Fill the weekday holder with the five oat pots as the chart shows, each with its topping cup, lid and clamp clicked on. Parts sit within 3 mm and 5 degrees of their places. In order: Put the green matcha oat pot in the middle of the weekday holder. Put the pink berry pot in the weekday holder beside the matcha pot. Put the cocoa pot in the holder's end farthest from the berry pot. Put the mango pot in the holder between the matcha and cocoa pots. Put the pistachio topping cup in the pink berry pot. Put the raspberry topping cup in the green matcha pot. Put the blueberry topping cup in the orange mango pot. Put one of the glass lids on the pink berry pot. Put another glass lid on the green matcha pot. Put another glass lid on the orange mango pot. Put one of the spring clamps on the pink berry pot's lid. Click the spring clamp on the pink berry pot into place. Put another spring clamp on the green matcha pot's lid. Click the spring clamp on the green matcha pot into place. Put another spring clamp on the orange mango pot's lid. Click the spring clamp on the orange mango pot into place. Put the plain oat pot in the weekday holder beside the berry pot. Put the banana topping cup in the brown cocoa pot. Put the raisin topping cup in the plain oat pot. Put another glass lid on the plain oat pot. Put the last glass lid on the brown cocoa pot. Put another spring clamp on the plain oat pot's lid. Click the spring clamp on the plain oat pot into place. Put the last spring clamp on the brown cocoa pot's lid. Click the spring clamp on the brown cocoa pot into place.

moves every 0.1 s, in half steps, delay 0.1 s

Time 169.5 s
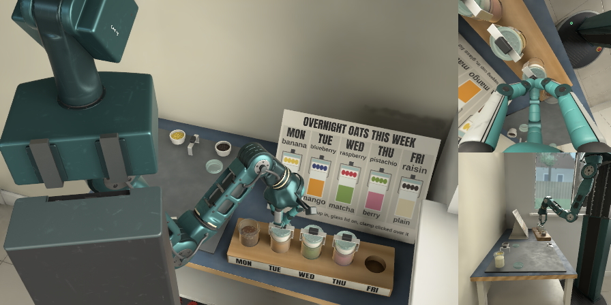C545 R528769460501600501401501484000t500493653i506504653m493504653e463745424

R499520503t500521488i475486482m524486483
R499520503t500524485i472484477m527484478
Ri472484478
Rm526485479
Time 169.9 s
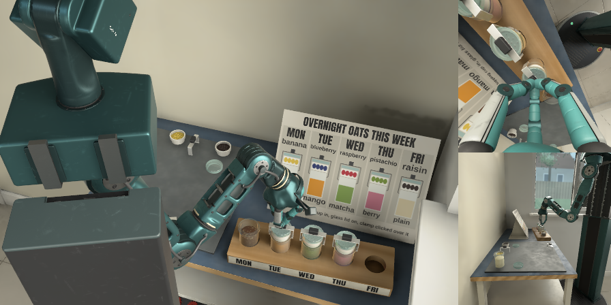C545 R528770460502600501401502484000t500494653i506503652m494503652e463745424

hold
R499518503499500503500
R501516502t500526483i468482473m530483474
R501510502t500532476i462478463m536479464
R501500502t500532475i462478461m537479462
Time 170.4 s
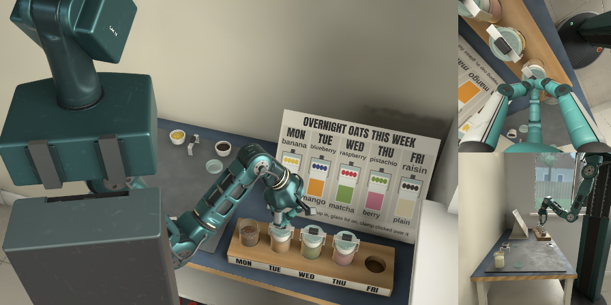C545 R528770460501600500401501484000t500494652i505503652m494503652e463745424

R501490504
R499482504t500533475
R490482509
R478486522500498500500
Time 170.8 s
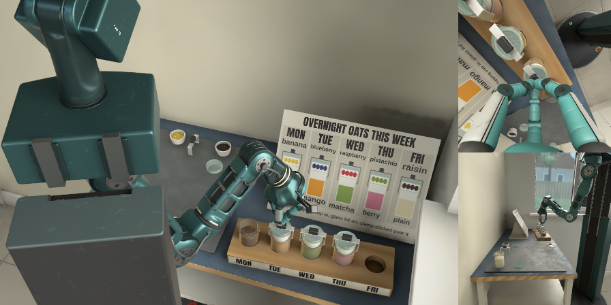C545 R528767461500600500401500484000t500494652i505503652m495503652e464745426

R459482543500492500500
R445478562500486500500t500532476i462478462m536479463
R434474574500482500500t500517486i475486477m523486478
R429472578500480500500t500487498i506504496m493504496
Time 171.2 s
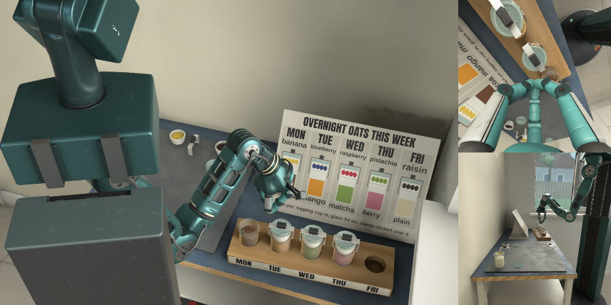C545 R518763471501600500403501476000t500494652i505503652m495503652e462744430

R427472579501478502500t500466500i530517500m470517501
R427474579501476502500i533519502m468518503
R428474581501472502500t500475501i526515503
R427474579501470502500t500490500
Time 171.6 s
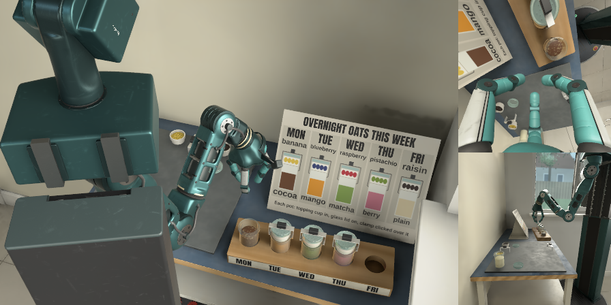C545 R503757488501600500408501460056t500463652i531518653m469518653e460742439

R427474579501470502500
R427474579501468502500
R428472581501466502500i500500499m500500499
R429472580500466500500t500501500
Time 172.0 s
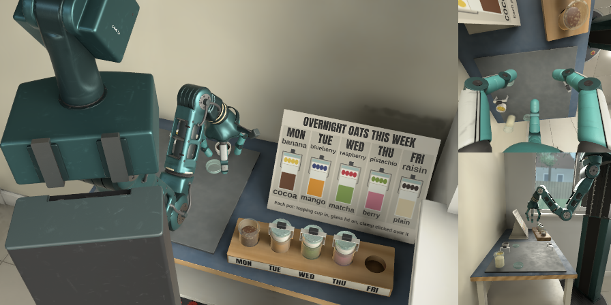C545 R487752505500600500420500440070t500457652i538522653m462522653e457738450

R428474581500466500500
R427474579501466502500
R427472579501466502500
R427472579503466501500
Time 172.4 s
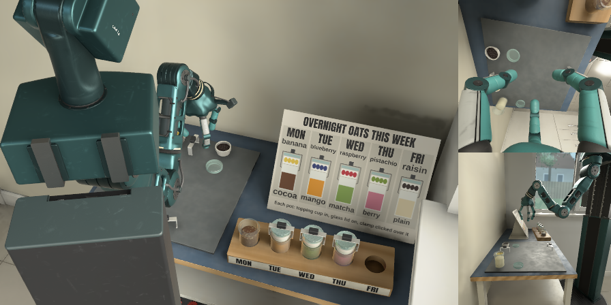C545 R471746523500600499438499421069t500457652i537521652m463522652e452731462

R427474579503468501500
R427474579501468502500
R429472578500470500500
R429472580502470499500
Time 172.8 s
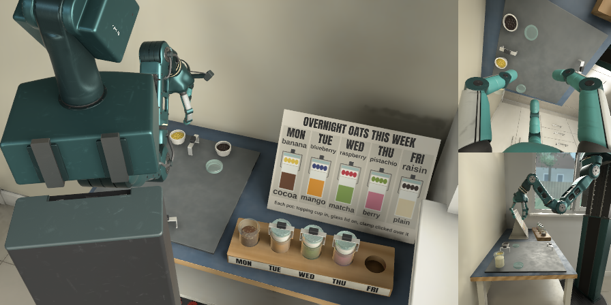C545 R455740540500600499459499409069t500457652i537521652m463522652e445721474

R428474581503472501500
R427474579503474501500
R427474579503476501500
R429474580503478501500
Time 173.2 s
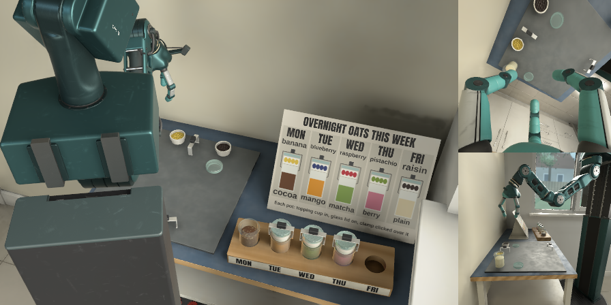C545 R439734557501600499479499402069t500457652i537522652m463522652e438707484

R434476574503482501500
R438478569503486501500
R454482551503492501500
R471488533503496501500
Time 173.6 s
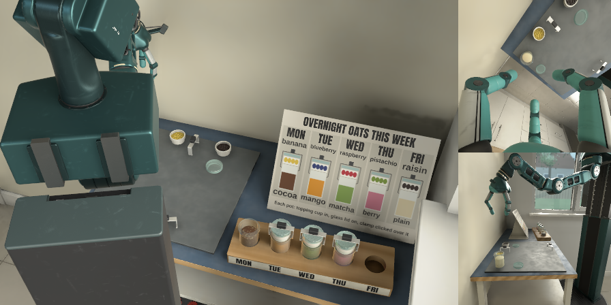C545 R425729572500600499492499400069t500457652i537522652m463522652e432686493

R489496518502498499500
hold
hold
hold
